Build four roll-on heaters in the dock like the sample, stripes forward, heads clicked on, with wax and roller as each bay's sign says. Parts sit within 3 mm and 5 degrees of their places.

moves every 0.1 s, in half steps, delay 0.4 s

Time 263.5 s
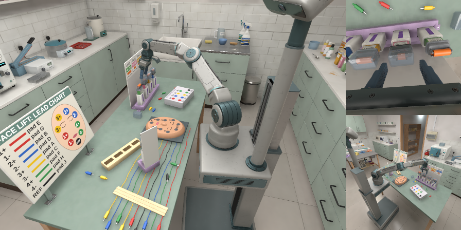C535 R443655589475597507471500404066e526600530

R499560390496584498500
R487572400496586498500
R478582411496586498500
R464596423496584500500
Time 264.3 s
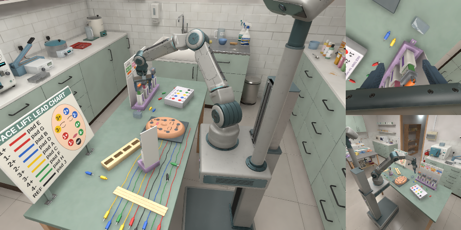C535 R446665550494598520404500472078e525573510

R484556492498518502500
R496528500
hold
hold
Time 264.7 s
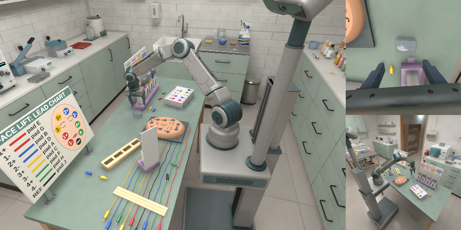C535 R437686539504598518402501521078e508583508

hold
hold
R500514496500502500500
R502530492502506500489
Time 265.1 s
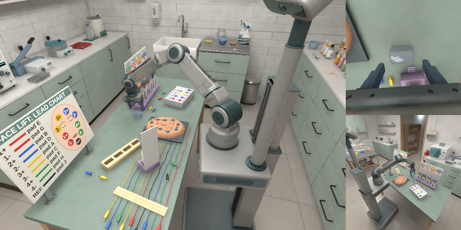C535 R435693538505599516404500529078e504588509

R502542492
R502542496500504500500
R502538500
R502530500e496520510
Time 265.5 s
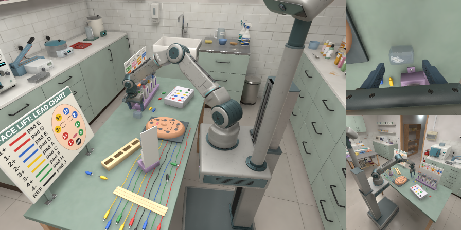C535 R435695538505599516404500529077e504588509

R498516500
R500506500
hold
R500500500500500500460
